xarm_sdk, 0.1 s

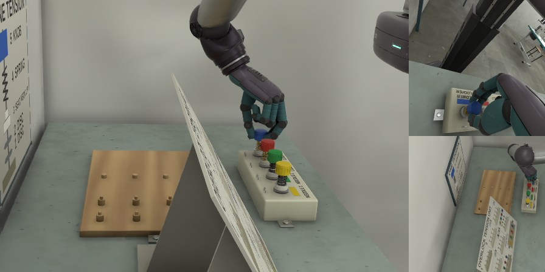R 348 -58 75, 0 -1 -100, -93 36 0, 16, tips 13 30 124, 24 62 126, 7 62 125, -10 40 65, -21 39 59. Base. Camera 511 1062 423, -4 -95 -30, -100 3 5
arm.set_servo_cartesian([348.0, -58.0, 75.1, -179.7, -0.3, -110.8])
arm.set_gripper_position(145)
arm.move_thumb(13.0, 30.3, 124.3)
arm.move_index(24.0, 61.7, 125.9)
arm.move_middle(6.6, 61.7, 124.8)
arm.move_ring(-9.7, 40.4, 64.9)
arm.move_little(-21.1, 39.4, 58.6)
base.move(0.0, 0.0, 0.0)

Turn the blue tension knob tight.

arm.set_servo_cartesian([347.1, -58.1, 74.8, -180.1, 0.1, -144.6])
arm.set_gripper_position(6)
arm.move_thumb(18.5, 54.2, 116.3)
arm.move_index(21.9, 49.3, 122.0)
arm.move_middle(5.5, 52.2, 120.9)
arm.move_ring(-9.7, 40.4, 62.2)
arm.move_little(-20.6, 39.4, 55.7)
